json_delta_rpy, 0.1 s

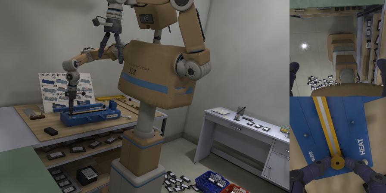R 257 -450 96, 1 0 -100, 30 95 0, 17, tips 0 -17 146, 0 16 146. L 342 59 524, 0 0 -100, 0 -100 0, 126, tips 0 75 146, 0 -74 147. Base. Camera 821 755 600, -69 -67 -25, -72 68 15

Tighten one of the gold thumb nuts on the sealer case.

{"right": {"position": {"x": 0.9, "y": 0.1, "z": 0.7}, "rotation": {"roll": -0.2, "pitch": 0.0, "yaw": -12.3}, "grip": 0.02}}
